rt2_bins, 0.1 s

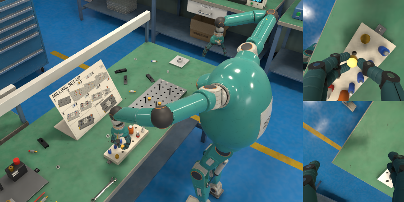R 284 -398 191, 1 1 -100, 78 63 1, 126, tips 0 -75 146, 12 74 147, -12 74 147. L 350 523 74, -4 -3 -100, 87 49 -5, 11, tips 0 14 146, 12 -14 147, -12 -13 146. Base. Camera -370 1297 1311, 43 -62 -66, -82 -58 1

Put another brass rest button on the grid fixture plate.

0 128 128 128 128 128 128 0 128 128 128 128 128 128 128 128 128 129 118 140 128 128 128 255 128 128 128 128 128 128 128 128 128 128 128 128
